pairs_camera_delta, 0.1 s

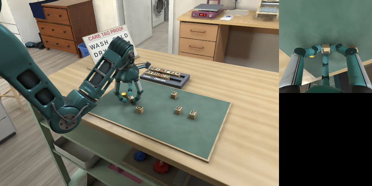R -40 18 815, 7 83 55, -4 55 -83, 29, tips 0 -22 153, 20 12 152, -20 11 152. Base. Camera 494, -6 -83 -55

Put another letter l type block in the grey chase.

position x=+0 y=+0 z=+0 grip=-19 thumb thumb_x=+0 thumb_y=+4 thumb_z=-2 index index_x=-6 index_y=-3 index_z=-2 middle middle_x=+5 middle_y=-3 middle_z=-2
